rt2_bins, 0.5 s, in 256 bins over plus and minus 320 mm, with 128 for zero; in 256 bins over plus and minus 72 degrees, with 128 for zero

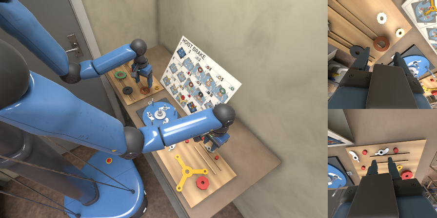R 545 -334 81, 0 0 -100, 9 -100 0, 32. L 468 143 86, 0 -1 -100, 51 -86 1, 71. Base. Camera 210 -524 790, 30 52 -80, 86 -51 -1

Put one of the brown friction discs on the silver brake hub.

0 128 128 128 128 128 128 166 128 130 119 128 128 128 62 128 128 128
